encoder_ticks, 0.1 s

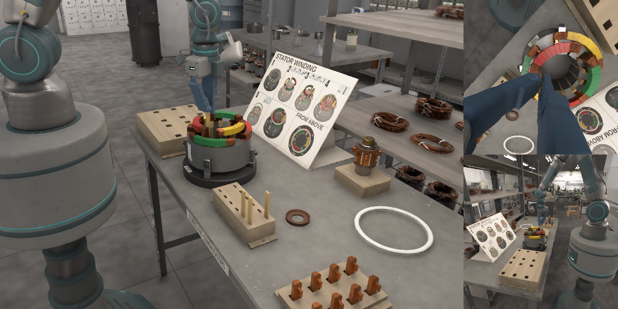R joints 38 19 127 1 33 40, 358 -256 213, 1 1 -100, 98 19 1, 3. Torso joints 256. Base. Camera -292 -941 567, 65 60 -46, 68 -74 0
2486,2268,3493,2062,2427,2500,3,256,0,0,2048

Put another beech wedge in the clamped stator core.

2486,2272,3493,2062,2423,2500,0,256,0,0,2048
